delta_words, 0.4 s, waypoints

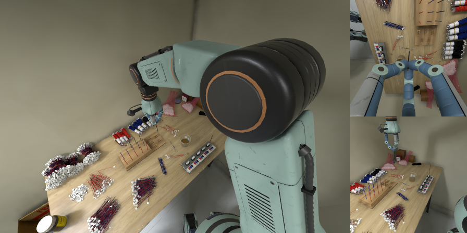R -97 471 380, 2 100 -1, -14 2 99, 0, tips 0 -8 147, 5 4 146, -6 4 145. Base. Camera 796, 0 76 66, 100 0 0

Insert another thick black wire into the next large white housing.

R right 148 down 12 away 6 tipnear 2 ccw 28t500506497i493495496m506496496 B500500500
